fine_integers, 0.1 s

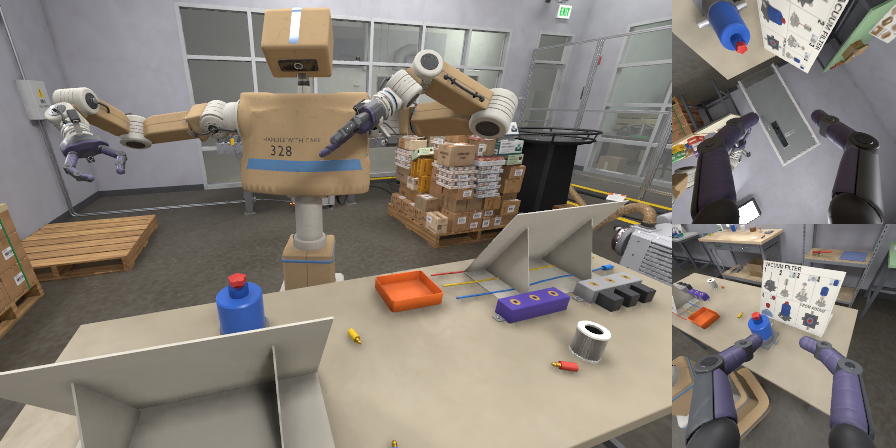R 375 -416 387, 55 70 -45, 73 -67 -14, 43, tips 0 -34 146, 0 26 146. L 381 105 454, 56 -69 -47, 82 35 46, 62, tips 0 41 146, 0 -38 147. Base. Camera 1030 152 540, -93 -5 -37, -5 100 0
37513,-41582,38694,-21441,-8453,-12220,4287,0,-3363,14598,0,2584,14582,38088,10547,45383,13579,15551,-2114,6210,0,4059,14618,0,-3811,14681,0,0,0

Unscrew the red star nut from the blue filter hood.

37518,-41579,38696,-21434,-8447,-12214,4898,0,-3284,14638,0,3269,14709,38155,9487,41073,13117,17044,-2337,6273,0,3984,14643,0,-3942,14687,-3,1,1
